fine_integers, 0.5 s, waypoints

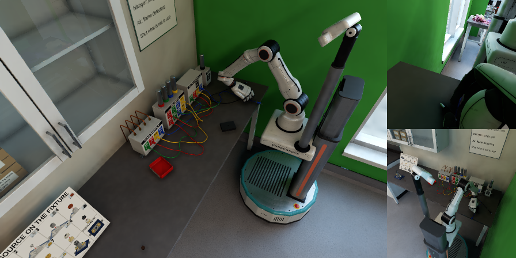R 442 -208 851, -2 -40 -92, -100 3 1, 9, tips 25 45 154, 25 89 157, 9 62 106, -14 57 94, -30 56 84. Base. Camera -7 1182 2049, 39 -55 -73, -86 -51 -7
44172,-20790,85060,19665,-20138,4006,943,2467,4475,15413,2490,8883,15669,858,6211,10562,-1386,5730,9363,-3046,5562,8436,0,0,0

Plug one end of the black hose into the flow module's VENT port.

44098,-20878,83409,19680,-20130,4024,623,2526,4802,15256,2615,8437,15382,857,6211,10362,-1386,5730,9264,-2946,5562,8337,-1,2,-1
